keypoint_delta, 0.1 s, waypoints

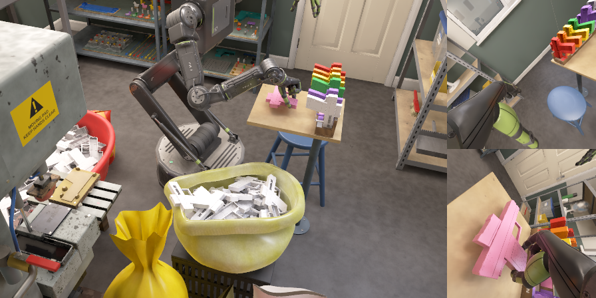R 330 925 1407, 41 88 -24, 49 1 87, 27, tips 15 18 124, 16 77 125, 6 45 63, -10 41 57, -21 41 51. L 415 713 1863, 0 100 0, -88 0 48, 96, tips 15 12 123, 21 -106 124, 4 -106 125, -13 -107 122, -28 -104 102. Base. Camera 975, 3 65 76, 100 -4 0

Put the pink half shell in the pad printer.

R492491477497501504488501474t502521495i502478495m500500499r500501499l501499500 L500500500501500500501500500 B500500500
